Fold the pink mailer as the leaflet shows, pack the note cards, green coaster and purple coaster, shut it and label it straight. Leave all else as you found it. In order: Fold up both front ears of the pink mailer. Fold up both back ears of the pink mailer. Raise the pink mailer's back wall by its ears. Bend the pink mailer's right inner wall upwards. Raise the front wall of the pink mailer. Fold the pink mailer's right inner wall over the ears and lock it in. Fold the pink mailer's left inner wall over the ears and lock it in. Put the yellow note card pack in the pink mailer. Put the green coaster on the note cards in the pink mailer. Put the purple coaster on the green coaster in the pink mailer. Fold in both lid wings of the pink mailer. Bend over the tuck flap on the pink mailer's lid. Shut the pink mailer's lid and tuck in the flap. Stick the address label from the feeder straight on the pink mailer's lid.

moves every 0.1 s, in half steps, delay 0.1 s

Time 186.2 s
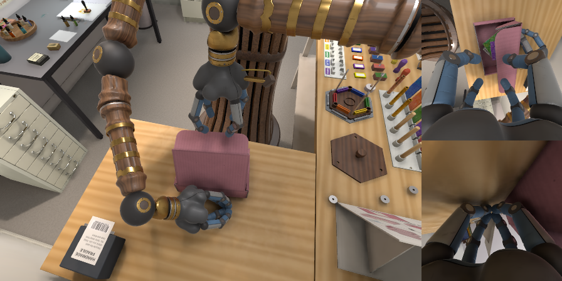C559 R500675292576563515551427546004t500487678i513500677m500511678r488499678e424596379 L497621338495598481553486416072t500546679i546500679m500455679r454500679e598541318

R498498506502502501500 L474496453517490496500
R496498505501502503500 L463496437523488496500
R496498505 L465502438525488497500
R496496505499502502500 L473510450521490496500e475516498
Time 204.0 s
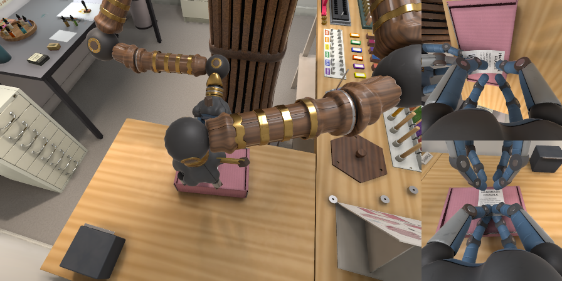C559 R487657335486550414436561546003t500488680i512500679m500511680r488500679e397611421 L485650315503597524562517423030t500525679i525500679m500476679r475500679e584572324

L500528506
L500530506
L500528504e492508503
L501522503
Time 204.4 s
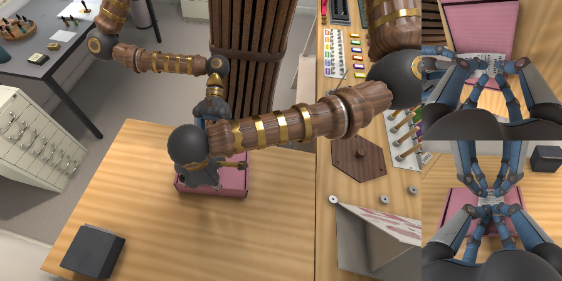C559 R487657335486550414436561546003t500488680i512500679m500511680r488500679e397611421 L485657316503597524562517423030t500525679i525500679m500476679r475500679e583575326

L501514503
L501510503
L501510503
Lt500503501
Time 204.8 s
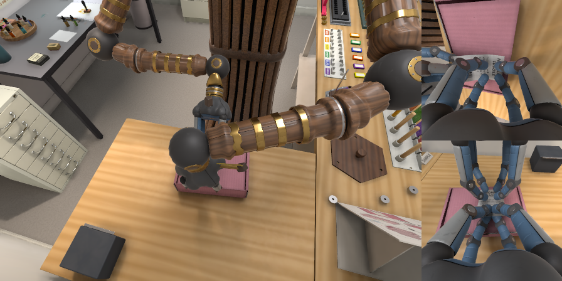C559 R487657335486550414436562546003t500488680i512500679m500511680r488500679e397611421 L485659316503597523562517423027t500522678i525500679m500476679r476499678e583575326

L500508504502500501500
Lt500504502r498502501
Lt500505502
Rt500503498i495501497m500495497r504499498 Lt500505503r498502502
Rt500501499i498500499m500498499r501500499 Lr497502502
Rt500499500i501500500m500501500r499500500 Lt500506503
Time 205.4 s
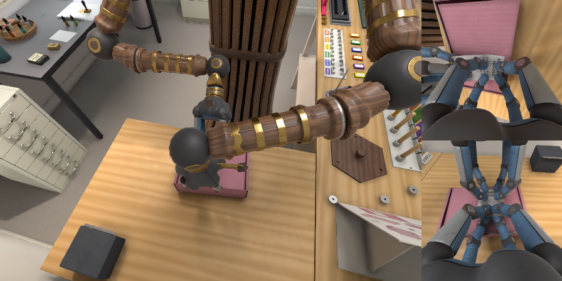C559 R487657335486550414436562546003t500488680i512500678m500511680r488500679e397611421 L485659316503597523562517423027t500523677i525500679m500476679r477500678e583576326

Rt500499500i502500500m500501500r499500500 Lt500506503
Rt500498500i502500500m500502500r498500500
Rt500497500i503500500m500503500r498500500 Lt500507504r496502502
Rt500495500i504500500m500507500r496500500
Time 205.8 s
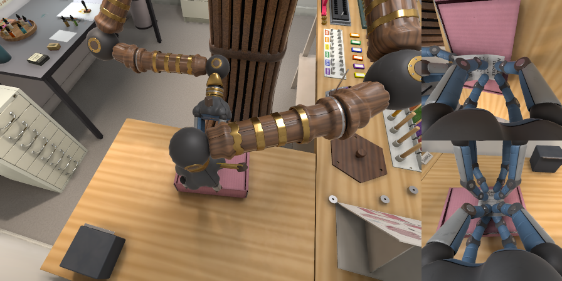C559 R487657335486550414436562546007t500486680i514500679m500512680r486500679e397611421 L485659316503597523562517423028t500523678i525500679m500476679r477500678e583576326

Rt500497500i502500500m501507499
Lt500508504r496502502
Rt500501499m502505499 Lr495502502
Rm502503499 Lt500509504
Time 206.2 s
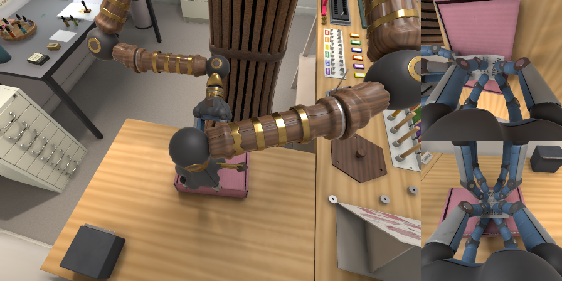C559 R487657335487550414436562546016t500483680i517500679m499518679r482501679e397611421 L485659316503597523562517423027t500523678i525500679m500476679r476500679e583576326

hold
Rm500498500 Lt500509504r495501502
R501498503m499497501r501500499 Lt500510504
hold
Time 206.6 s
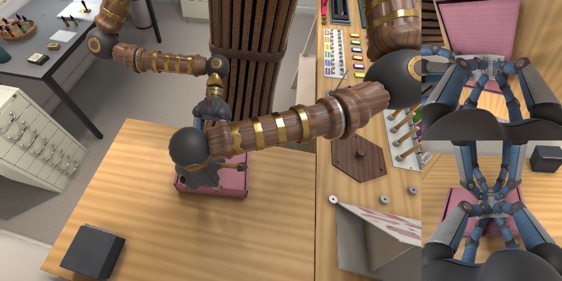C559 R487657335486550414436561546016t500484679i517500679m501519678r481500680e397611421 L485659316503597523562517423028t500523678i525500679m500476679r476501679e582576326

hold
R502498505r502500499
R501498507 Lt500511504
R503498514 Lr494500502
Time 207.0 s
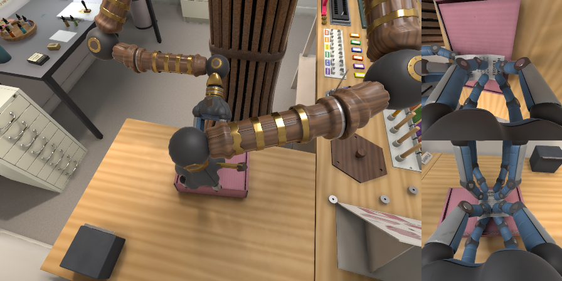C559 R487657336486550414436561546014t500484679i517500679m500517679r481500679e397611421 L485659316503597523562517423028t500523678i525500679m500476679r476501679e582576326

R504496521 Lt500511505
R504494528502498501500r502500499
R499494528502496501500r501500500e488494508 Lt500511505
R497492533504492500500e477484510 L504510502t500511505r495499502
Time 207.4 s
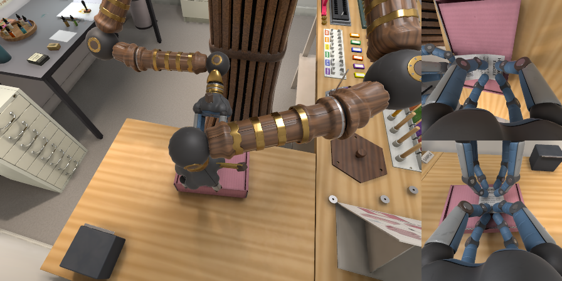C559 R488656340487550415435561546014t500484679i517500679m500517679r483500678e395611423 L485658316503597523562517423029t500524678i525500679m500476679r475501679e582576326

R497488540509488499500e467474506
R496488542509486499500e462468504
R495490539509486499500e464466503 Lt500512505
R497492529507490499500
